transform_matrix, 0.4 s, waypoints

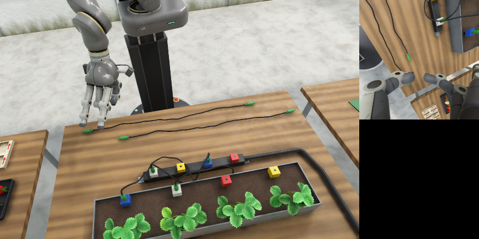R 487 -231 1031, 24 -11 -97, 83 -49 26, 18, tips 0 -22 158, 30 124 157, 0 20 160, -30 124 157. Base. Camera 1091 -137 1621, -61 15 -78, 30 95 -5
matrix: 0.497 0.835 0.237 0.487 0.867 -0.485 -0.110 -0.231 0.023 0.260 -0.965 1.031; gripper: 0.018; thumb: 0.000 -0.022 0.158; index: 0.030 0.124 0.157; middle: 0.000 0.020 0.160; ring: -0.030 0.124 0.157
base: 0.000 0.000 0.000

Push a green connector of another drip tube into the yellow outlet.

matrix: 0.177 0.984 0.012 0.482 0.940 -0.166 -0.297 -0.231 -0.290 0.064 -0.955 0.942; gripper: 0.019; index: 0.030 0.124 0.158; ring: -0.030 0.125 0.157
